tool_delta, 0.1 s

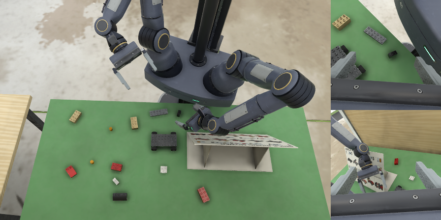R -68 775 510, 59 34 -73, -81 25 -53, 110. L 132 1048 483, -47 70 54, 73 -4 68, 110. Base. Camera 1214, 3 90 44, 100 -3 0

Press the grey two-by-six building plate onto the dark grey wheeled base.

R500500500500500500500 L507487551488493513500 B500500500
